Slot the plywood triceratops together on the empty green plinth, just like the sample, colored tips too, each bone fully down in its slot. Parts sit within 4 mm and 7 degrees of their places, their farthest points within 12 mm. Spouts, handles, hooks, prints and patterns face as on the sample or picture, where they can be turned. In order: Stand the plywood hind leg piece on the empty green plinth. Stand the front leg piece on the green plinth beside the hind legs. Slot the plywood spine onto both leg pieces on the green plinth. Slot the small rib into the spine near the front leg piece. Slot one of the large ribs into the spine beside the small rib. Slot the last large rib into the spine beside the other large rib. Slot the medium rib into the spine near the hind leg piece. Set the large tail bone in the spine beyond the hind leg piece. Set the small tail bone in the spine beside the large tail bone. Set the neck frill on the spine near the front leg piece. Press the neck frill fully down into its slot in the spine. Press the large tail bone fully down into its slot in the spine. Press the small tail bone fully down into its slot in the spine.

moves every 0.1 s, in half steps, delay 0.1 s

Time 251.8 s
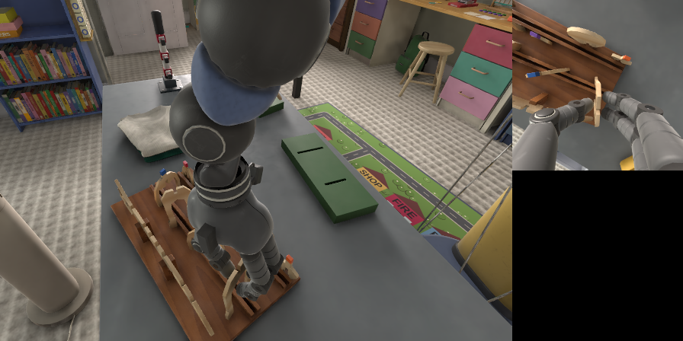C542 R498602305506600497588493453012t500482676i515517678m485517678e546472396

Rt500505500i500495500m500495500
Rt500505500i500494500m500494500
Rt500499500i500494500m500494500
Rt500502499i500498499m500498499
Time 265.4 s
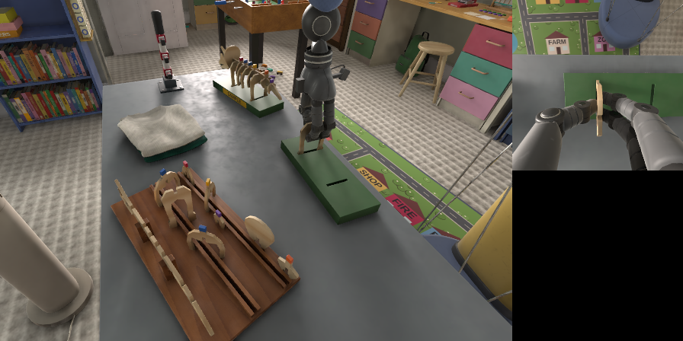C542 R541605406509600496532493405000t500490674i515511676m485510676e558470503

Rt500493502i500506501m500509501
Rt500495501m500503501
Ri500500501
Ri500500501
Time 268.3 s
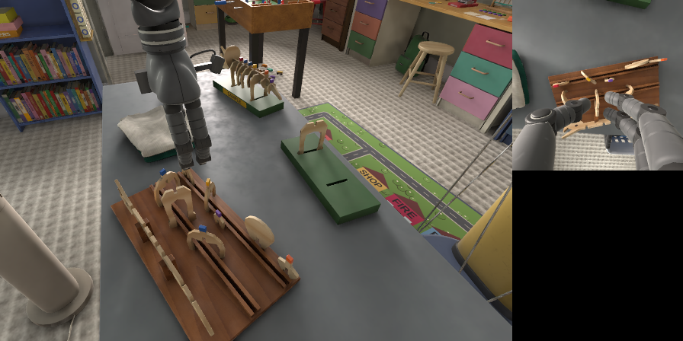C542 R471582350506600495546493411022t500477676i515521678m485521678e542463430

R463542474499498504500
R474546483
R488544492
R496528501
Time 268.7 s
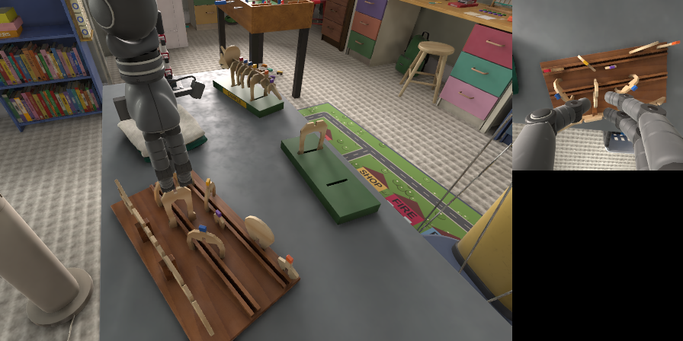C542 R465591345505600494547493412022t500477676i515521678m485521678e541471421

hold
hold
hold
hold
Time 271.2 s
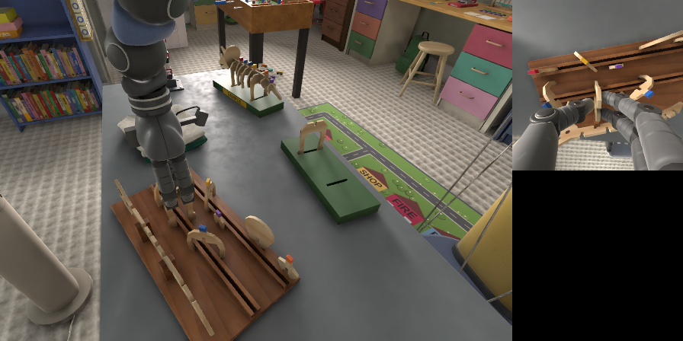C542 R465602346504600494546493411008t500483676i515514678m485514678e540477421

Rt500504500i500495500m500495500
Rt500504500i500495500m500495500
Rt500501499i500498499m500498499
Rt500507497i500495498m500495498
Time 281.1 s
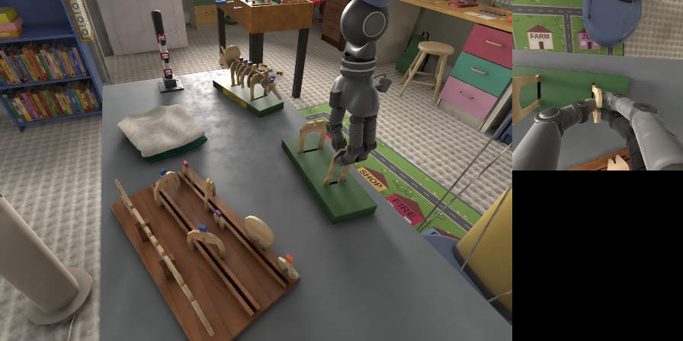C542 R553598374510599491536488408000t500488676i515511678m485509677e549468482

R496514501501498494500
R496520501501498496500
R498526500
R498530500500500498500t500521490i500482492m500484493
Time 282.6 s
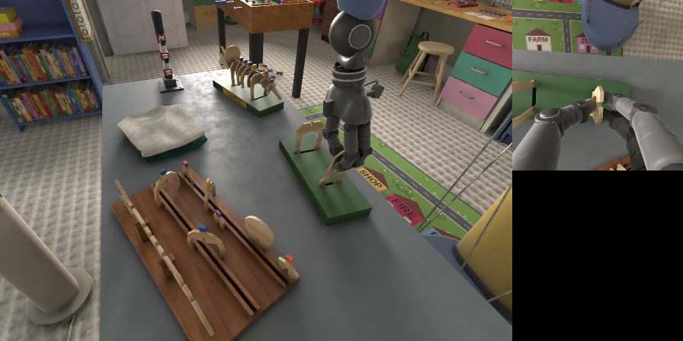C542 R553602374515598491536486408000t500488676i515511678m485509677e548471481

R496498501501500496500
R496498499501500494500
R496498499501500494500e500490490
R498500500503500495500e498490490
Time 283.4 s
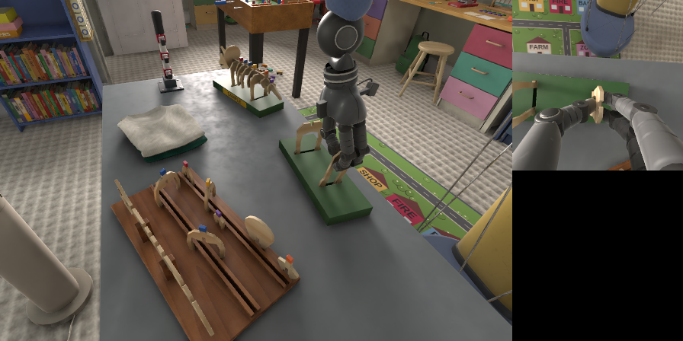C542 R551601374522597493534486407000t500488676i515511678m485509677e547471478

R496498501501500494500
R496500499503500493500
R498500498503500495500
R498500498501498496500
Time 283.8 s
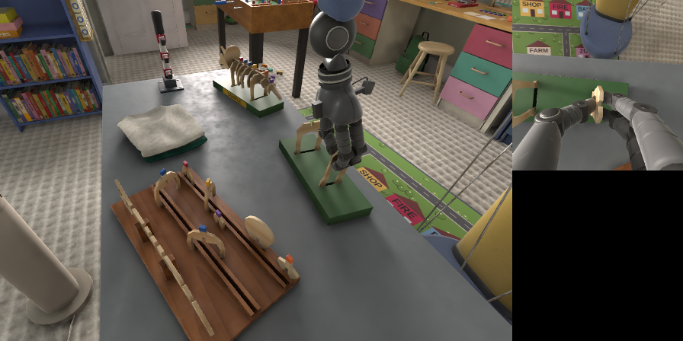C542 R551601374526596494534485407000t500488676i515511678m485509677e546471476

R496498501501500496500
R496498501503500493500
hold
R498500498503500495500
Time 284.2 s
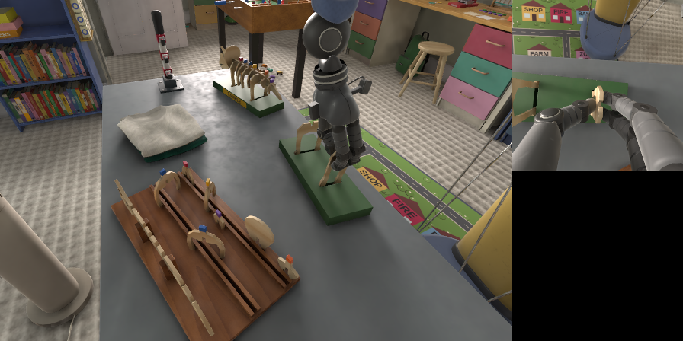C542 R550600374530595495533485407000t500488676i515511678m485509677e546471475

R496498501501500494500
R496498501501500494500
R498498500501500494500
R498498498503500495500
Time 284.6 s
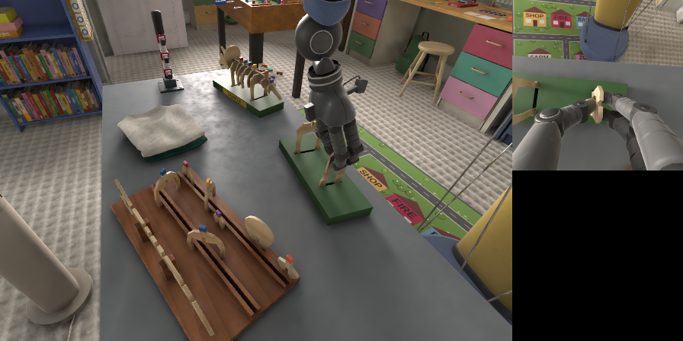C542 R550600374533594496533485407000t500488676i515511678m485510677e545471474

R498498498503500495500
R498500500
hold
hold
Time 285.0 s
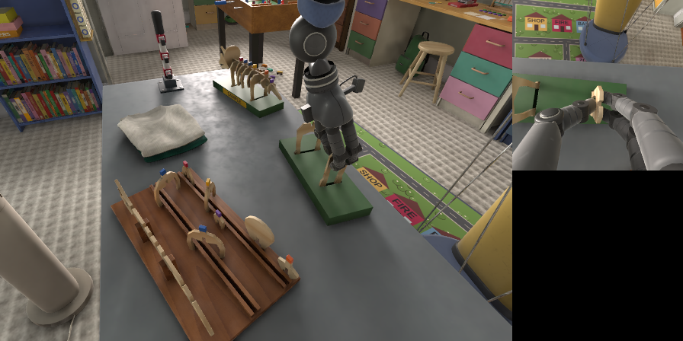C542 R549599373536593497532485407000t500488676i515511678m485510677e545471472

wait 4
R502500502
R504500501
R507500503502502498500
R507500503
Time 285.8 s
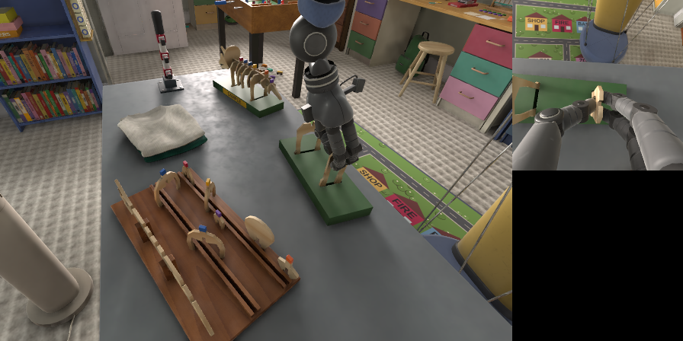C542 R550599373536593497532485406000t500488676i515511678m485510677e545471472

hold
hold
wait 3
R500498500
R500494500502500498500
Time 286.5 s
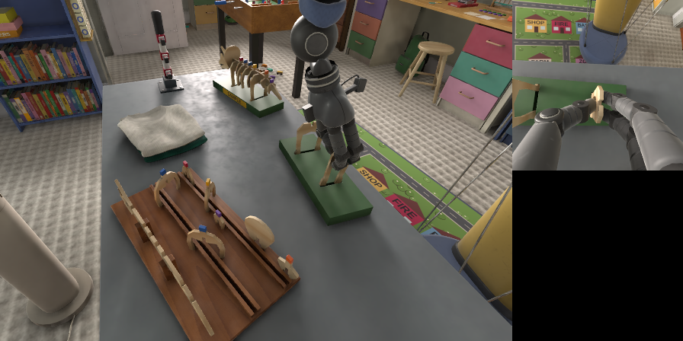C542 R550599373536593497531485406000t500488676i515511679m485510677e545472472

R498492500501500496500
R498492500501498496500
R498496500501498496500
R498500498501500496500i500481491m500482492
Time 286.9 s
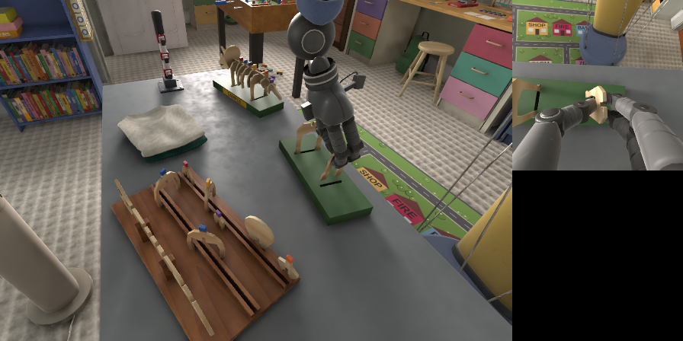C542 R550597373539592498532485406000t500489675i515511679m485510678e545471471

R498502500501500496500
R498502500501500496500
hold
R500500500501500496500e500494498
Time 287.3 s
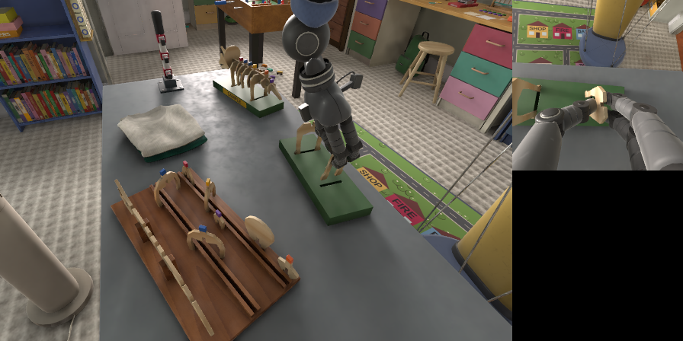C542 R550597373541591499531485406000t500489675i515511679m485510678e544471470

Re501490494
R498502500500500500500
hold
R500502502
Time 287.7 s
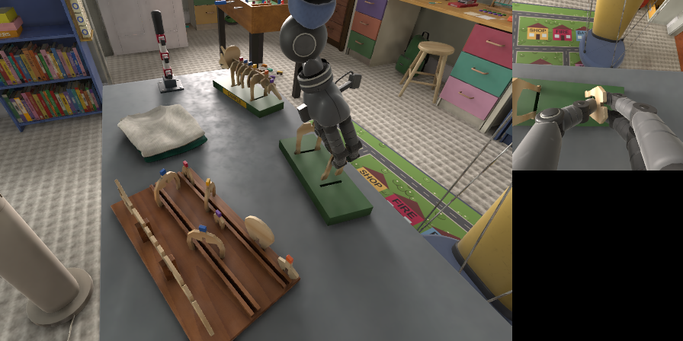C542 R549597373542591499531485406000t500489675i515511679m485510678e544470469

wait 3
R500502502498502500500
R500502502494502499500
R501502504492504500500
R501502504494504499500
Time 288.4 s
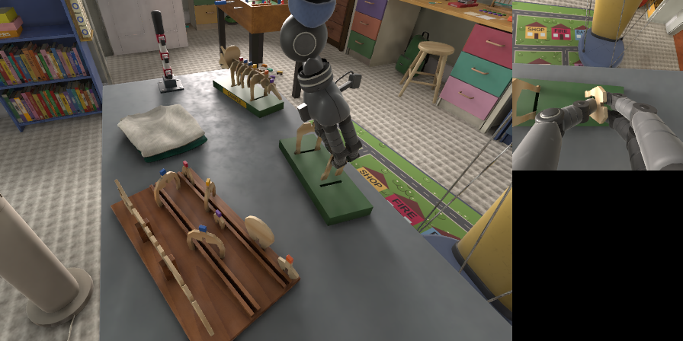C542 R549597373542591496530482406000t500489675i515511679m485510678e545472473

R500502502494504499500
R500502502494502501500
R501502504492502502500
R500502502492504500500
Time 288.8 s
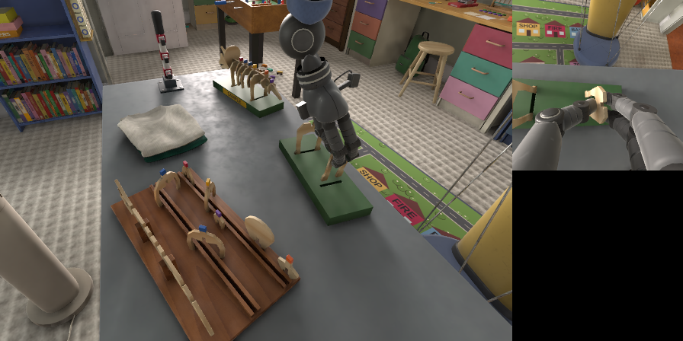C542 R549597374542591492528478406000t500489675i515511679m485510678e546473478

R500502502494504499500
R500502502494504499500
R500502502494504499500
R501504504492504500500
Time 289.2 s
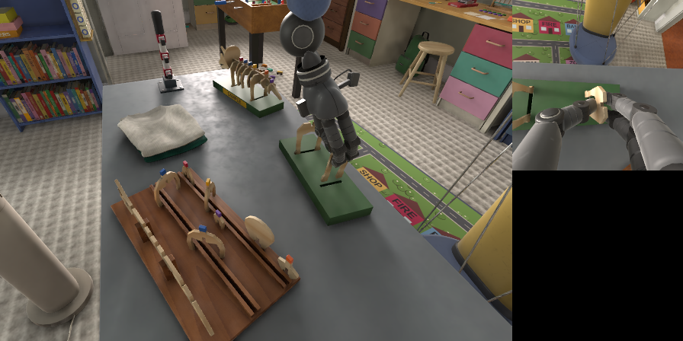C542 R549597374542590486525474407000t500489675i515511679m485510678e547475483

R501502504492502502500t500519491m500481491
R500502502494502501500
R500502500494504499500
R500502502494504499500
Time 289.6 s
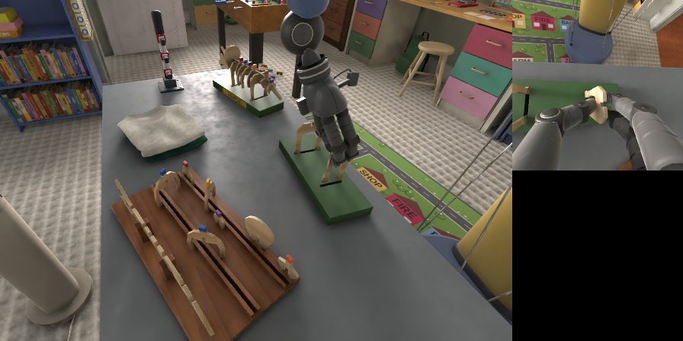C542 R550598374541589481524470408000t500489676i515511679m485510678e549477487

R501502504492504502500
R500502502494502501500
R500504502496502499500
hold
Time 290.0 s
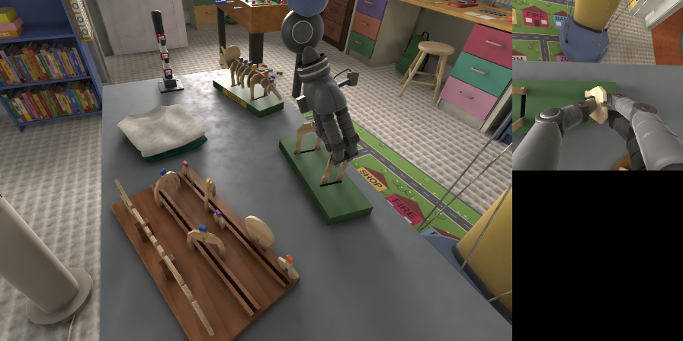C542 R549598374540588476522466409000t500489676i515511679m485510678e550479492

hold
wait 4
R500502500
R500504498500498500500
hold
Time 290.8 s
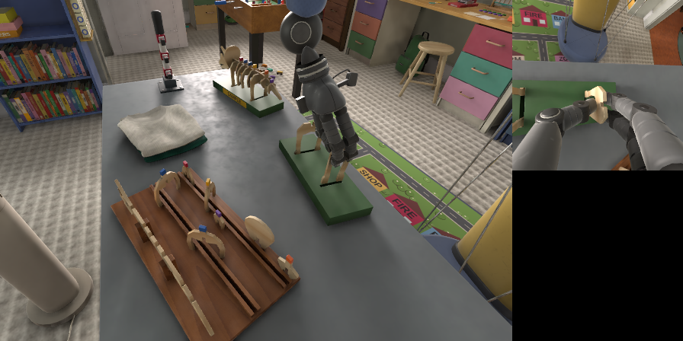C542 R549598374541588476521465409000t500489676i515511678m485510678e550479492

R500504498
R498502500502500500500
hold
R500504500
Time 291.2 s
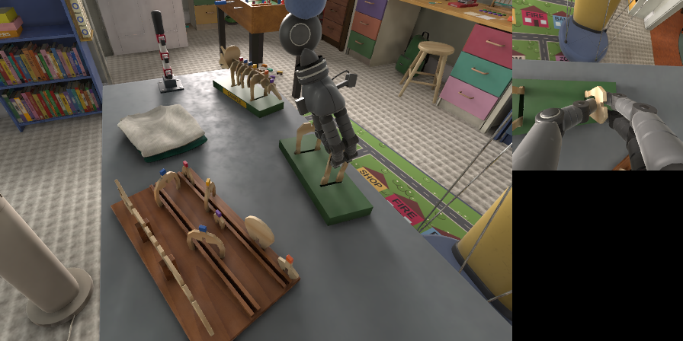C542 R549598374541588477522466409000t500489676i515511679m485510678e550479490

R500508502
R500508502
R500508500
R502506500500500498500
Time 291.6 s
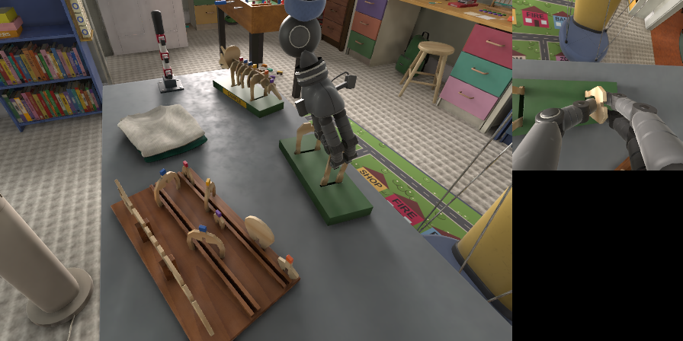C542 R549599374541588477522466409000t500489675i515511678m485510678e550480490

R502506500
R500508500502500498500
R498508500502500498500
R498508500502500498500
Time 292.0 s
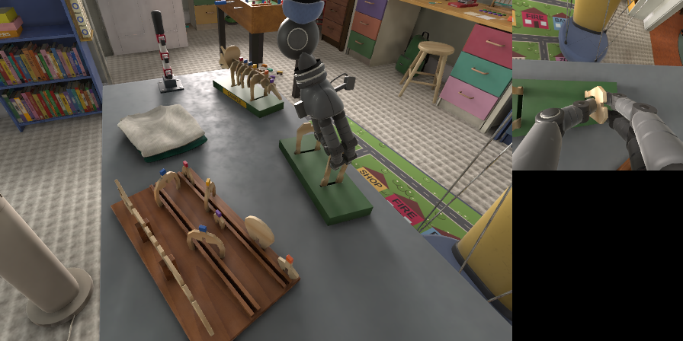C542 R549600374543587477521466409000t500489675i515511678m485510678e549481489

R500508500502500498500
hold
hold
hold
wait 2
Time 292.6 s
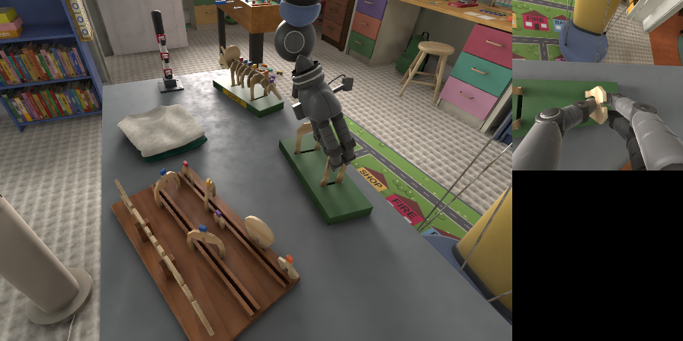C542 R549600374543587477521466408000t500489675i515510678m485510677e549481489

R500508500
R498510500502500498500
R498512500t500518491i500482492m500481491
R498512498501500496500
R500514498
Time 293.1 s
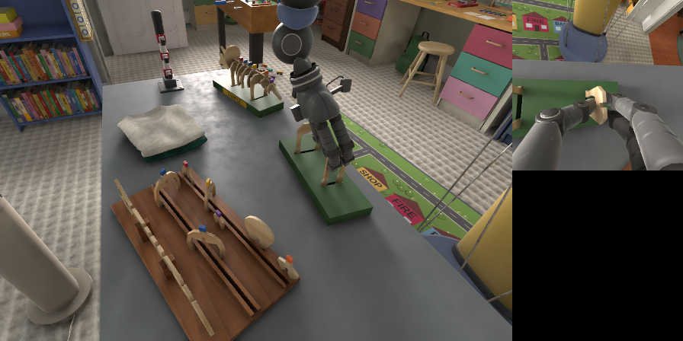C542 R548601373545586478520466408000t500489675i515510678m485509677e548482488

R500514500503500497500
R500508500
Rt500515493i500489495m500485493
hold
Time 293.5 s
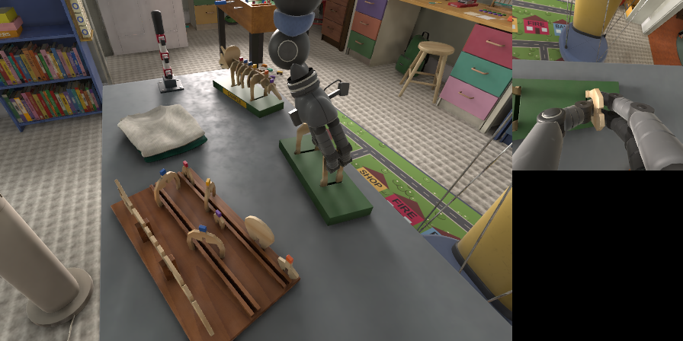C542 R548603373546586479519467408000t500493674i515504676m485505676e547483486

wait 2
Rt500508497i500494498m500492497
Rt500500499i500499500m500499500
Rt500498500i500501500m500501500
Rt500497500i500503500m500503500
Rt500497500i500504500m500504500
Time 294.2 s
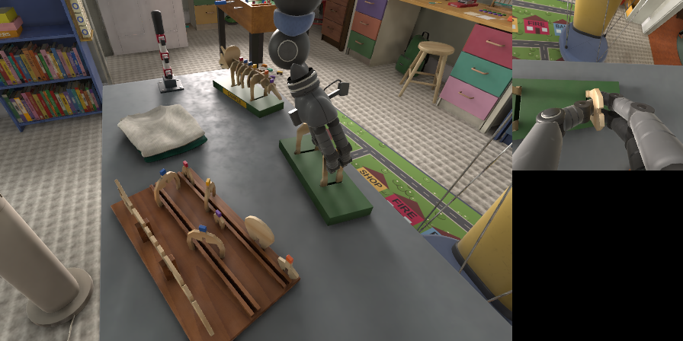C542 R548603373546586479519467408000t500491675i515506676m485506676e547483486

Rt500492500i500510500m500510500
Rt500487501i500515501m500514501
Rt500488502m500512502
Rm500508502
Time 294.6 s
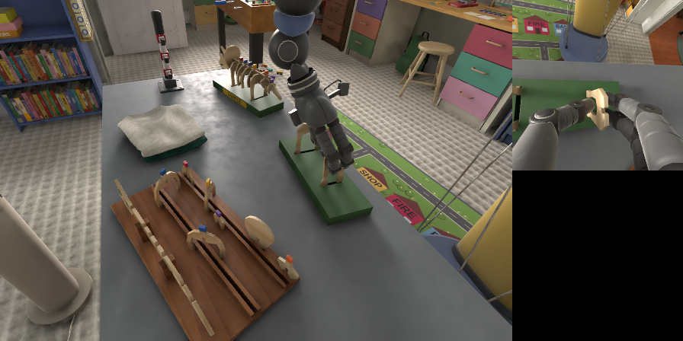C542 R548603373546586479519467408017t500479676i515519677m485519677e547482486

Rt500496501i500504501m500504501
hold
hold
Rm500501500
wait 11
R500498500501500506500t500502500i500499500m500499500
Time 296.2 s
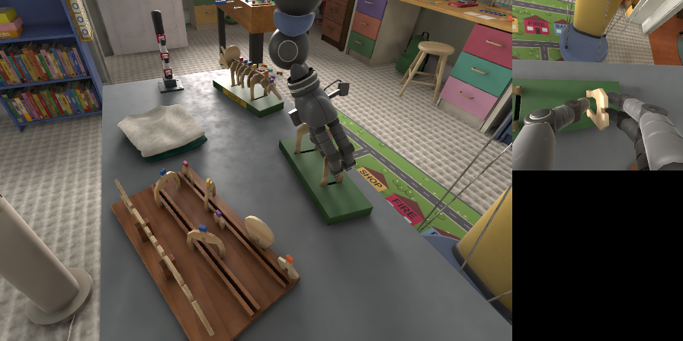C542 R548603373546586479519467408025t500475677i515523678m485523678e547482486

R500492500505498511500t500506498i500495499m500495499e502474498
R500490500506498515500t500502499i500498499m500498499e502466491
R502490500506498515500t500506498i500495499m500495499e502470491
R502492502506498515500t500498501i500501501m500501501
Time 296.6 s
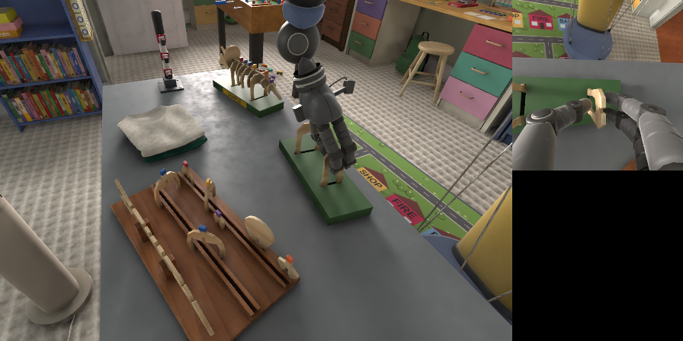C542 R548601373538591482523472407018t500479675i515520677m485520677e548477485

R502492502507498515500i500502501
R500490500507500515500
R500490500506500515500m500501500
R500492502506498515500
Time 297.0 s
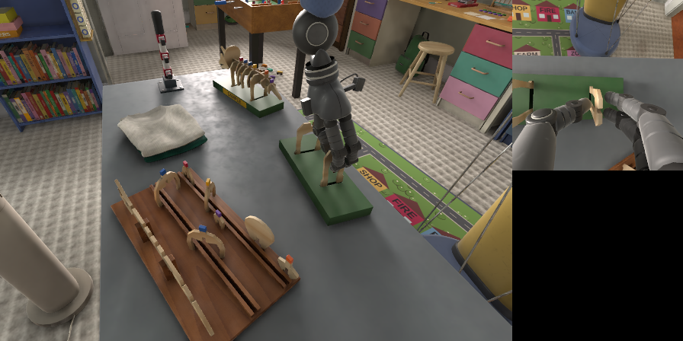C542 R548599373528595487526479406021t500477676i515521678m485521678e548473483

R502492502506498515500
R502490500506498517500
R502492500506498517500
R502492500506498515500
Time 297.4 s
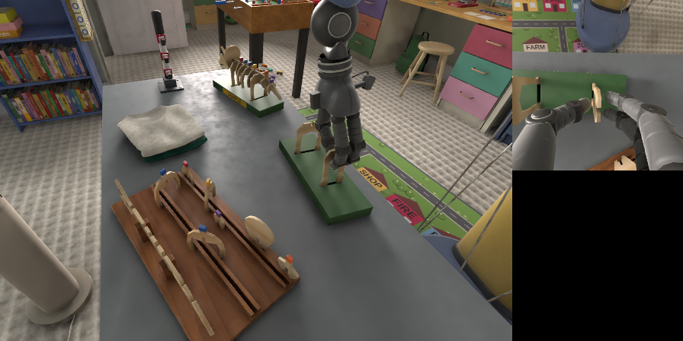C542 R548597374517598491530486406021t500477676i515521678m485521678e548469481

R502494502505500513500
R500496502504500507500
hold
hold
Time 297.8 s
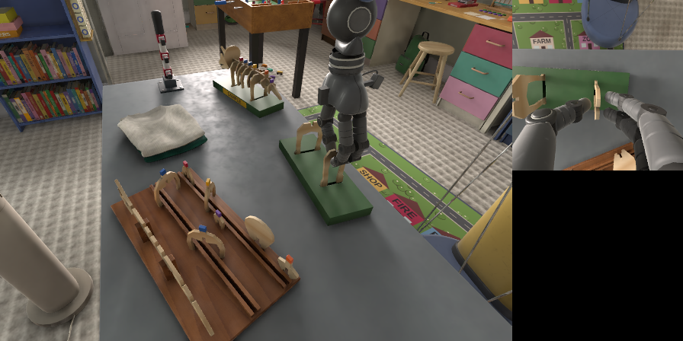C542 R548596374511599493531490405021t500477676i515521678m485521678e548466479

hold
R500502500
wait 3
R500502502500500502500t500504500i500495500m500495500
R498504500
Rt500504500i500495500m500495500
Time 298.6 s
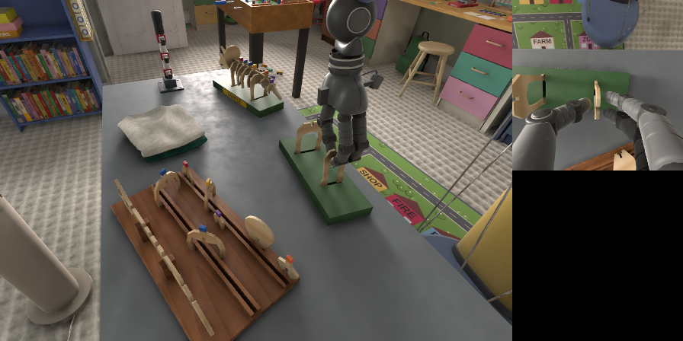C542 R548596374511599494531491405018t500479676i515519678m485519678e548466479

R500502500500498500500t500504500i500495500m500495500
Rt500504500i500495500m500495500
Rt500504500i500495500m500495500
Rt500504500i500495500m500495500
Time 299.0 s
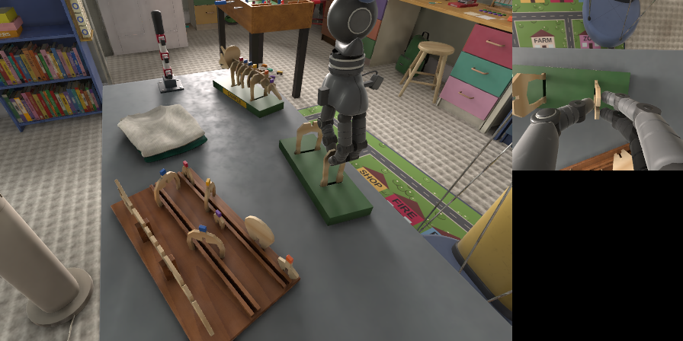C542 R548596374511599494532491406007t500484676i515513678m485514678e548466478

Rt500504500i500495500m500495500
Rt500501500i500499500m500499500
Rt500508496i500493497m500494497
Rt500517492i500487494m500487494
Rt500522488i500483491m500483491
Rt500521489
R500502502t500521489i500483492m500482492
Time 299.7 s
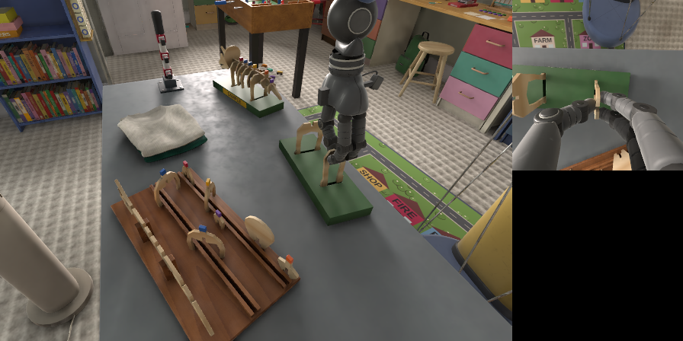C542 R548596374511599494532491406000t500488676i515510678m485510678e548466478

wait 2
R500502500
R500502498502502500500
R500502498502502502500
R499502496502500502500
R500502498502500502500
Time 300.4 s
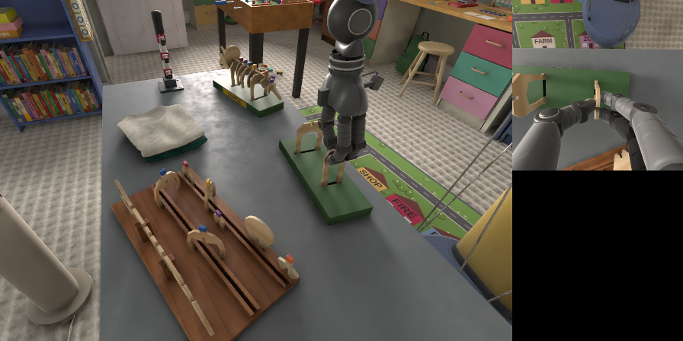C542 R548596373510599495531492405000t500488676i515510678m485510678e548466477

R500502498
R500502498
R500502498502500500500
R500504500502500502500
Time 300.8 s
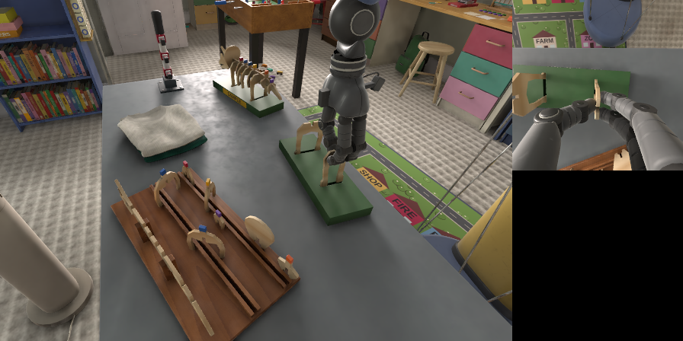C542 R547596373510599496531493405000t500488676i515510678m485510678e547466475

hold
R502504502498500502500
R503506503498500502500
R503506503499500504500
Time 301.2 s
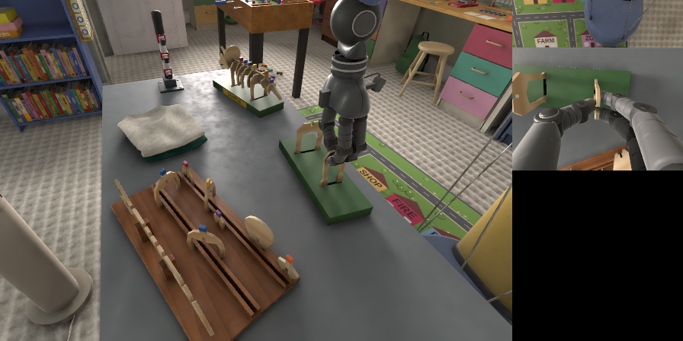C542 R548596373509600496531494405000t500488676i515510678m485510678e547466475

R502508502e502492498
R504508501498500502500e502496500
R504508501498500502500
R503510503499502504500
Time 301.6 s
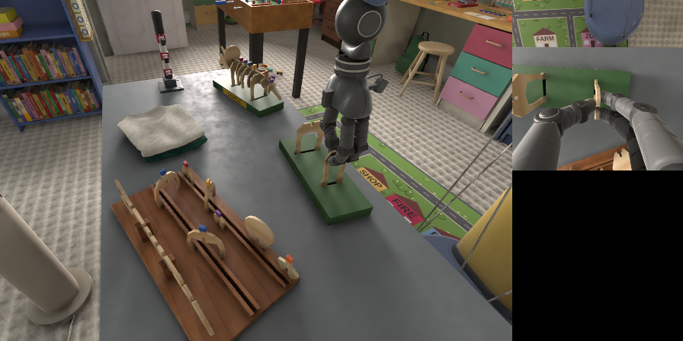C542 R548596373507600495531494405000t500488675i515510678m485510678e548465476

R503510503
hold
hold
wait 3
R503510503498500502500
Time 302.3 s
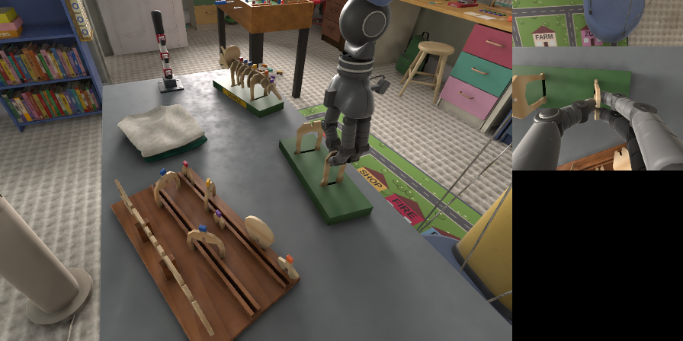C542 R549597373505600495531494405000t500488675i515510678m485510678e548465476

R505510503499500504500
R505512503499500504500
R505512503499500504500
R503510503
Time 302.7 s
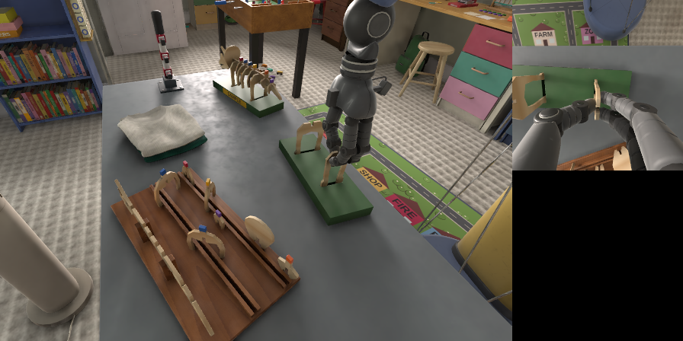C542 R549597373502600494531494405000t500488675i515510677m485510678e548466477

R502510502499500504500
R502514502
R500518502498502502500
R498520502
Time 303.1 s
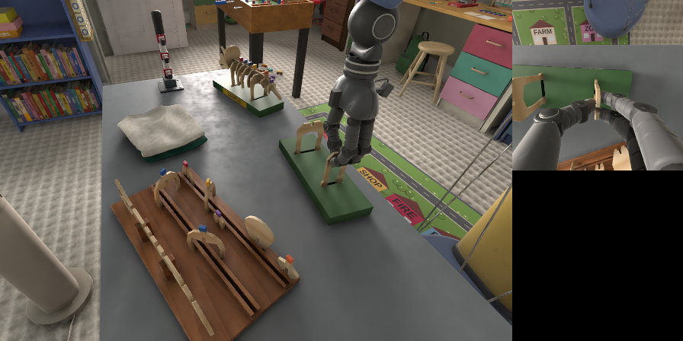C542 R550598373500600493531494405000t500488675i515510677m485510678e548466478

R500520502
R500516500
hold
hold
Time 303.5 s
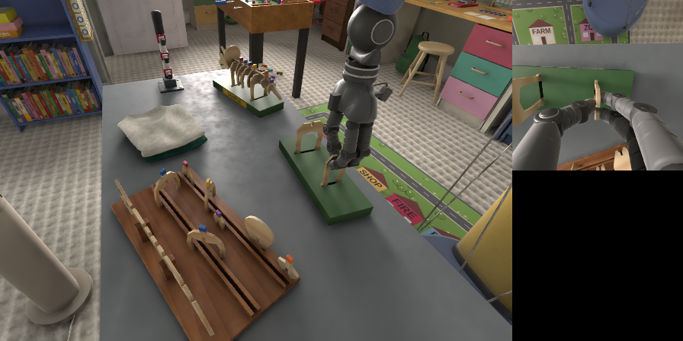C542 R550600373499600493530493405000t500488675i515510677m485510678e548468478

hold
hold
R498512500500498498500
R500516500
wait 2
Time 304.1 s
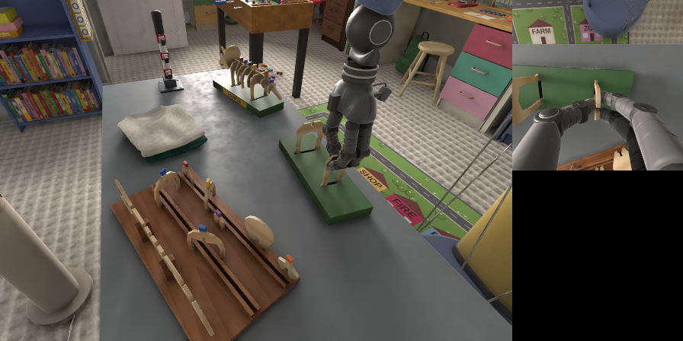C542 R550600373500600493531493405000t500488675i515510677m485510678e547468478

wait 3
R498510502
R498506502t500515494i500487495m500486494
R500506502t500505498i500495498m500495498
Rt500499500i500501500m500501500
Rt500498500i500502500m500502500
